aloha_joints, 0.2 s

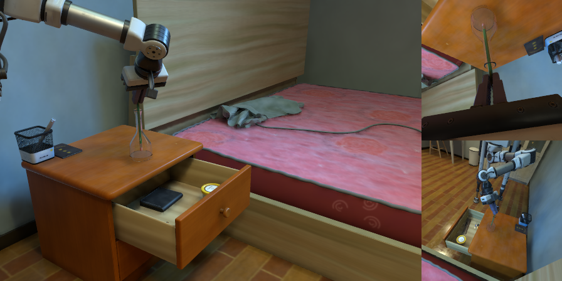R joints -63 110 104 110 113 88 62, 758 218 538, 25 60 -76, -93 37 -1, 6. Torso joints 222. Camera 59 -550 791, 76 55 -35, 59 -81 0
[-1.099, 1.913, 1.808, 1.921, 1.976, 1.538, 1.081, 0.06, 0.222]

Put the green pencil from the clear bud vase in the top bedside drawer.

[-1.123, 1.916, 1.719, 1.915, 1.950, 1.599, 1.136, 0.00, 0.222]
